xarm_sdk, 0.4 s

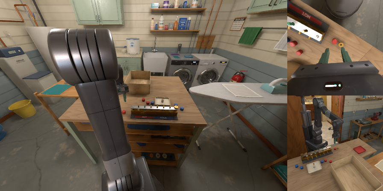R 467 -68 982, 0 0 -100, -20 98 0, 39. Base. Camera -87 -30 1415, 76 -28 -58, -35 -94 0
arm.set_servo_cartesian([467.4, -67.9, 981.6, -179.9, 0.0, -168.5])
arm.set_gripper_position(299)
base.move(0.0, 0.0, 0.0)

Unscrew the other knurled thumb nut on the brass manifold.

arm.set_servo_cartesian([433.5, -148.2, 983.1, -179.7, 0.0, -219.5])
base.move(-0.1, -0.1, 0.0)
